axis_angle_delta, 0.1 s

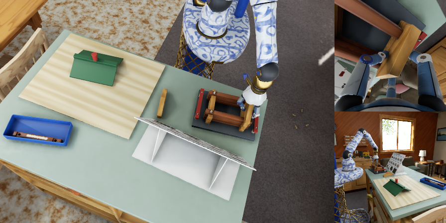R 513 139 93, 1 6 -100, 18 98 6, 31, tips 0 -12 148, 23 19 147, -22 19 148. Base. Camera 1100 -248 1022, -51 4 -86, -4 100 7

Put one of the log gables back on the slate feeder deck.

position: 0.2 0.1 -0.1; rotation: -0.22 0.68 0.70 0.1; gripper: 3.4; thumb: 0.0 -0.1 0.0; index: 0.1 0.1 0.1; middle: -0.1 0.1 0.0
base: 0.0 0.0 0.0
